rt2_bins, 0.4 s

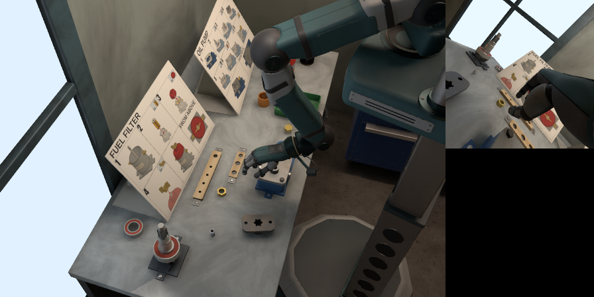R 334 231 103, 37 28 -88, 70 54 47, 13, tips 15 27 124, 15 67 126, 6 43 74. Camera -69 938 1207, 37 -52 -77, -83 -56 -2

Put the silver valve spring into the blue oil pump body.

0 133 199 118 107 153 158 221 128 128 128 128 128 128 128 128 128
